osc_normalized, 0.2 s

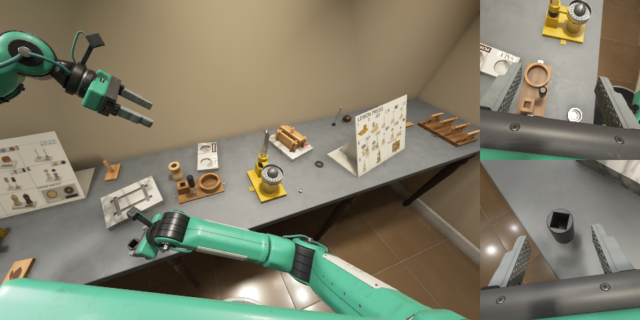R 322 346 107, 5 72 -69, 100 -6 1, 68. L 528 290 447, 30 -65 -70, -90 -43 1, 81. Base. Camera 135 11 701, 69 6 -72, 9 -100 0

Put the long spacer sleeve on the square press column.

[-0.007, 0.048, -0.080, 0.000, 0.000, 0.000, -0.23, 0.000, 0.000, 0.000, 0.000, 0.000, 0.000, -0.47, 0.000, 0.000, 0.000]
